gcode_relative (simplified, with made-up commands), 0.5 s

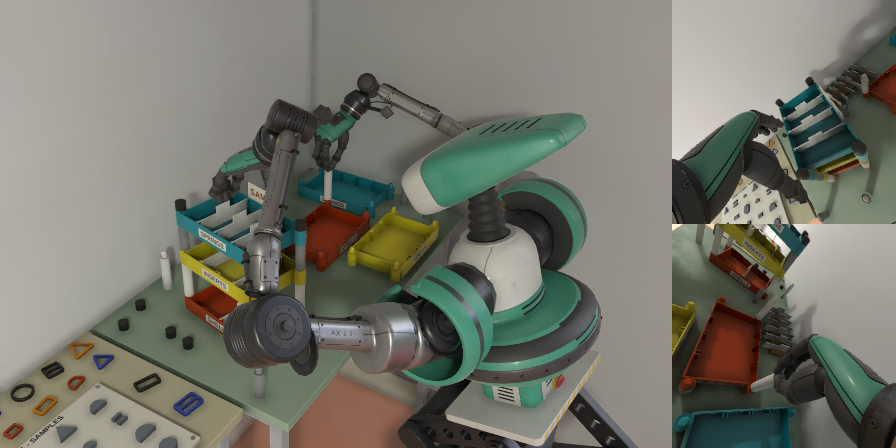R 672 -254 148, 8 6 -100, 26 96 8, 4, tips 15 36 124, 24 54 125, 6 55 125, -10 43 56, -22 42 50. L 459 236 335, 0 0 -100, -100 0 0, 96, tips 15 12 123, 21 -106 124, 4 -106 125, -13 -107 122, -28 -104 102. Base. Camera -305 1003 978, 51 -67 -53, -78 -62 3

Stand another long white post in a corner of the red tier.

T1 G91 G1 X0.2 Y-0.3 Z-22.5 A-0.1 B-0.6 C0.0 S0.0
